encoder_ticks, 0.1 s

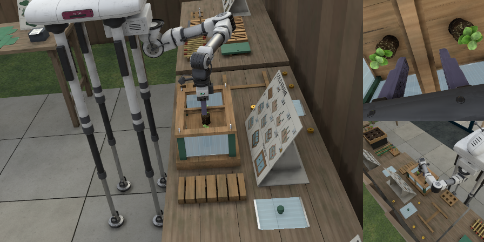R joints 2 104 88 112 76 87 66, 469 -389 168, -1 0 -100, 0 100 0, 46. Torso joints 613. Base. Camera 519 -1766 1058, -9 82 -56, 99 3 -11
2071,3233,3044,3327,2908,3038,2795,46,613,0,0,2048

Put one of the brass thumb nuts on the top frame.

2068,3248,3022,3315,2886,3055,2799,46,613,0,0,2048
